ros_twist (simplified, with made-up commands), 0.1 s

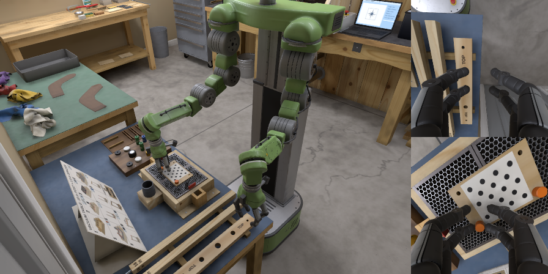R 515 -171 753, -9 5 -99, 50 86 0, 27, tips 19 -22 146, 18 22 147, -18 17 144, -18 -16 144. L 479 330 820, 0 0 -100, 0 100 0, 36, tips 18 26 146, 18 -26 146, -18 -25 147, -18 26 147. Base. Camera 990 748 1663, -50 -63 -60, -75 66 -6

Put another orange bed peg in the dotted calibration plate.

right_twist: {linear: {x: 0.000, y: 0.000, z: 0.000}, angular: {x: 0.00, y: 0.00, z: 0.00}}
right_gripper: {position: 0.027}
right_thumb: {thumb_x: 0.000, thumb_y: 0.000, thumb_z: 0.000}
right_index: {index_x: 0.000, index_y: 0.000, index_z: 0.000}
right_middle: {middle_x: 0.000, middle_y: 0.015, middle_z: 0.006}
right_ring: {ring_x: 0.000, ring_y: -0.016, ring_z: 0.002}
left_twist: {linear: {x: 0.000, y: 0.000, z: 0.000}, angular: {x: 0.00, y: 0.00, z: 0.00}}
left_gripper: {position: 0.036}
left_thumb: {thumb_x: 0.000, thumb_y: 0.000, thumb_z: 0.000}
left_index: {index_x: 0.000, index_y: 0.000, index_z: 0.000}
left_middle: {middle_x: 0.000, middle_y: 0.000, middle_z: 0.000}
left_ring: {ring_x: 0.000, ring_y: 0.000, ring_z: 0.000}
cmd_vel: {linear: {x: 0.000, y: 0.000}, angular: {z: 0.00}}
